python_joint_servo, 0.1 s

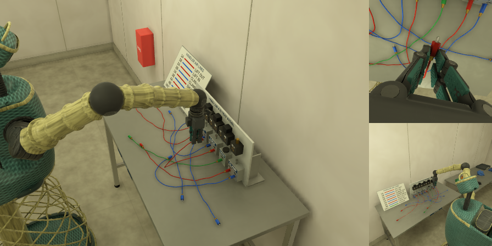R joints 145 39 14 93 -46 -63 28, 766 -460 228, -1 0 -100, -24 -97 0, 13. Torso joints 646. Base. Camera 4 -1569 1368, 42 67 -61, 85 -53 0
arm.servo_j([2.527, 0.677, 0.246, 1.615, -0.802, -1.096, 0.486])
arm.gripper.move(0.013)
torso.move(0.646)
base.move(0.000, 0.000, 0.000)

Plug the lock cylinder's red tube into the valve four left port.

arm.servo_j([2.439, 0.649, 0.295, 1.507, -0.790, -1.111, 0.399])
arm.gripper.move(0.000)
torso.move(0.645)
